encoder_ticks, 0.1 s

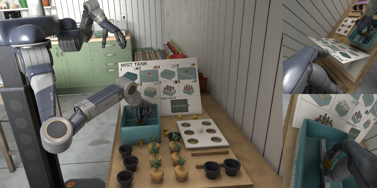R joints 56 50 -89 105 62 -65 -18, 435 -89 67, 0 0 -100, 48 88 0, 22, tips 14 28 124, 24 65 125, 6 65 125, -10 41 57, -21 40 52. L joints 87 94 -36 130 114 -93 29, 300 226 361, 0 0 -100, -92 40 0, 96, tips 15 12 123, 21 -106 124, 4 -106 125, -13 -107 122, -28 -104 102. Torso joints 561. Base. Camera 477 -1002 560, -3 93 -37, 100 1 -6
2683,2618,1041,3237,2753,1309,1839,22,14,28,124,24,65,125,6,65,125,-10,41,57,-21,40,52,3040,3121,1640,3524,3342,986,2378,96,15,12,123,21,-106,124,4,-106,125,-13,-107,122,-28,-104,102,561,0,0,2048

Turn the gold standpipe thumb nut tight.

2702,2566,1024,3296,2579,1290,2053,7,17,41,121,22,57,123,6,59,123,-10,42,56,-21,41,52,3040,3121,1641,3524,3343,985,2378,96,15,12,123,21,-106,124,4,-106,125,-13,-107,122,-28,-104,102,561,0,0,2048
